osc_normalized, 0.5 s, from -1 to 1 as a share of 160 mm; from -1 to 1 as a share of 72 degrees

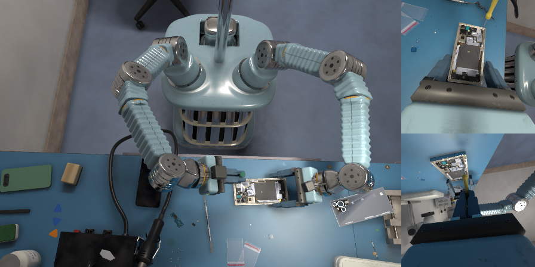R 580 35 99, -9 84 -54, -99 -10 1, 8. L 601 157 23, 4 -74 -67, -100 -6 0, 77. Camera 754 -78 930, -34 0 -94, -3 100 1

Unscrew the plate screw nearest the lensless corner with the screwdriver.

[-0.017, 0.006, 0.035, -0.009, -0.006, -0.336, 1.00, 0.000, 0.000, 0.001, 0.000, 0.000, 0.000, -0.44]
